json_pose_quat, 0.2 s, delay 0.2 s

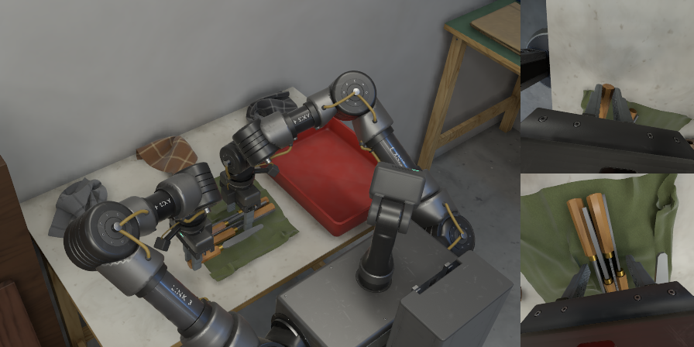R 474 4 29, 0 0 -100, -100 5 0, 65. L 404 187 61, 0 0 -100, 100 -2 0, 20. Base. Camera -388 659 1212, 56 -46 -69, -61 -79 3
{"right": {"position": [0.474, 0.004, 0.029], "rotation": [0.002, -0.690, 0.724, 0.000], "gripper": 0.065}, "left": {"position": [0.404, 0.187, 0.061], "rotation": [0.001, 0.713, 0.702, -0.001], "gripper": 0.020}, "base": [0.000, 0.000, 0.000]}

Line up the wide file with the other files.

{"right": {"position": [0.473, -0.018, 0.060], "gripper": 0.068}, "left": {"position": [0.411, 0.184, 0.061], "rotation": [0.005, 0.716, 0.698, 0.000], "gripper": 0.012}}
